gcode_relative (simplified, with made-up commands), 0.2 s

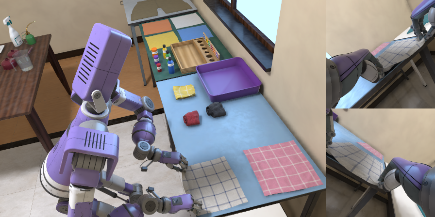R 401 -216 779, 41 4 -91, 91 7 41, 4, tips 11 41 122, 16 55 125, 4 66 123, -12 59 122. L 383 -19 780, 41 -8 -91, -89 17 -42, 0, tips 16 -45 121, 22 -57 125, 4 -55 124, -12 -53 122. Base. Camera 367 -804 1876, -2 75 -66, 99 -9 -13

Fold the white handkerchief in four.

T1 G91 G1 X0.0 Y0.0 Z0.0 A0.0 B0.0 C0.0 S0.0
T1 M100 (index) -0.9 -0.5 -0.2
T1 M100 (ring) 0.0 -1.1 0.0
T2 M100 (thumb) -0.9 2.5 2.3
T2 M100 (index) 0.3 -0.5 1.4
